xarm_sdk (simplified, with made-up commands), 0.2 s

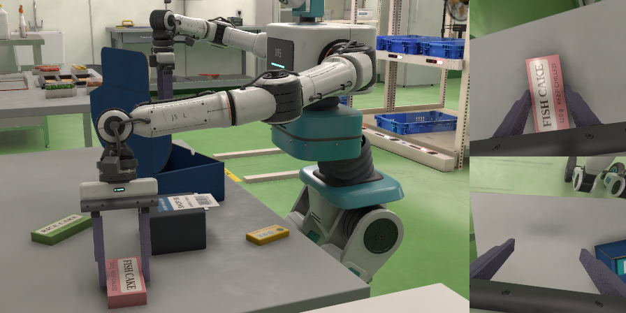R 399 -329 170, 0 0 -100, 0 100 0, 128. L 598 497 20, 0 24 -97, 100 -2 0, 62. Base. Camera 648 1412 473, -25 -93 -26, -97 26 0
right.set_servo_cartesian([399.5, -329.3, 169.8, 180.0, 0.0, 180.0])
right.set_gripper_position(850)
left.set_servo_cartesian([598.0, 497.2, 19.9, -180.0, -14.1, 88.7])
left.set_gripper_position(410)
base.move(0.0, 0.0, 0.0)

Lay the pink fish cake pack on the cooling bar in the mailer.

left.set_servo_cartesian([598.0, 497.2, 33.9, -179.9, -14.1, 88.7])
left.set_gripper_position(399)
